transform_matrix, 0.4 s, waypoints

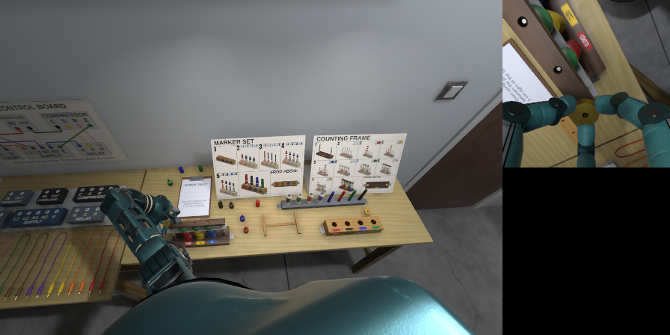R 552 22 953, 1 0 -100, 5 100 0, 21, tips 0 -19 151, 16 9 151, -15 9 151. Base. Head -35 52. Camera 91 -43 1726, 51 -35 -79, -57 -82 0
matrix: -0.999 0.046 0.010 0.552 0.046 0.999 0.003 0.022 -0.010 0.004 -1.000 0.953; gripper: 0.021; thumb: 0.000 -0.019 0.151; index: 0.016 0.009 0.151; middle: -0.015 0.009 0.151
base: 0.000 0.000 0.000
head: -0.610 0.907

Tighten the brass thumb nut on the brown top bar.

matrix: -0.686 0.727 -0.001 0.552 0.727 0.686 -0.002 0.021 -0.001 -0.002 -1.000 0.955; gripper: 0.006; thumb: 0.000 -0.013 0.148; index: 0.008 0.004 0.147; middle: -0.007 0.004 0.147
head: -0.608 0.907
